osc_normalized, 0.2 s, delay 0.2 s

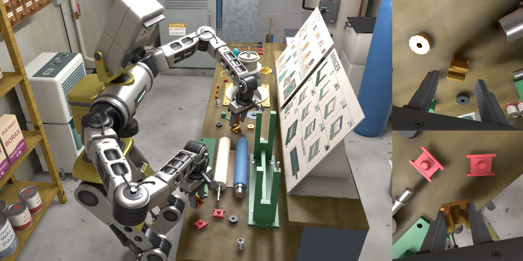R 337 -182 48, 0 0 -100, -47 -88 0, 28. L 410 308 56, -20 16 -97, -64 -77 0, 52. Base. Camera 551 -1046 949, -19 80 -57, 98 21 -3

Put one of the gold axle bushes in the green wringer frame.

[0.005, -0.002, 0.000, 0.000, 0.000, 0.000, 0.55, 0.000, 0.000, 0.000, 0.000, 0.000, 0.000, 0.06, 0.000, 0.000, 0.000]
